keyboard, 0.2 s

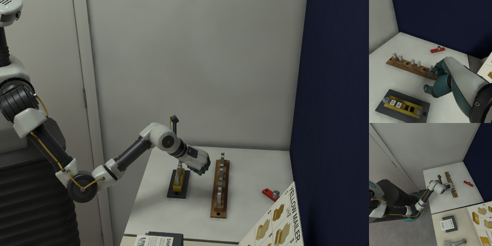R 40 965 1412, 6 91 40, 99 0 -15, 16, tips 15 25 124, 16 68 125, 6 43 73, -10 40 64, -22 39 57. Base. Camera 1081, -1 48 88, 100 1 0

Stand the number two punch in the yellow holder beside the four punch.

> d31 s28 ring 0 0 1 little 1 0 2
